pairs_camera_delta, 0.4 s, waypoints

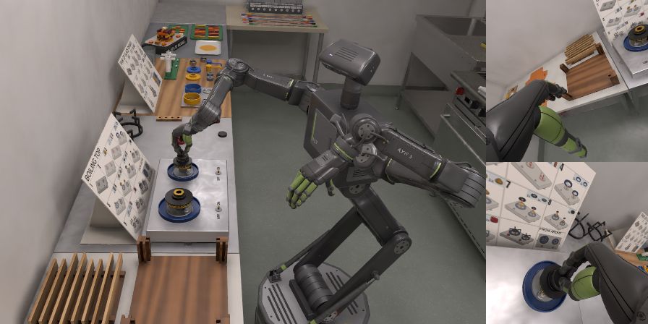R -225 -37 1679, -6 83 56, -86 -32 39, 4, tips 16 39 122, 23 57 124, 6 58 124, -10 40 65, -21 39 58. L 177 87 1172, -5 83 55, 95 -13 29, 96, tips 15 12 123, 21 -106 124, 4 -106 125, -13 -107 122, -28 -104 102. Base. Camera 1060, 5 -83 -55

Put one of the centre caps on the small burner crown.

R: position x=+2 y=+15 z=+11 rotation rx=+0.0 ry=+0.3 rz=-0.4 grip=+15 thumb thumb_x=-1 thumb_y=-10 thumb_z=+3 index index_x=+2 index_y=+7 index_z=+2 middle middle_x=+0 middle_y=+3 middle_z=+1 ring ring_x=+0 ring_y=+0 ring_z=+1 little little_x=+0 little_y=+0 little_z=+1 | L: position x=+2 y=-1 z=+0 | base forward=+0 left=+0 turn_left=+0.0
